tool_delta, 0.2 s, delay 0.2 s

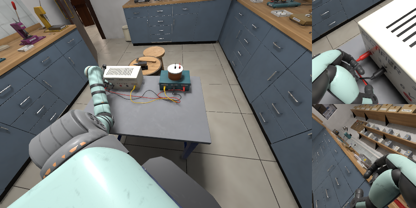R 550 396 17, 33 78 53, 56 -61 56, 14, tips 14 21 91, 14 58 92, 6 36 62. L -393 512 576, 41 86 31, 91 -36 -22, 14, tips 14 -21 91, 14 -58 92, 5 -36 62. Base. Head 40 47. Camera 589, -7 80 60, 100 9 0

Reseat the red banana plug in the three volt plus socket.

R500500500500500500501t500499500m500500500 L508440495500507488501t500500500i500500500m500500500 B500500500 E500500
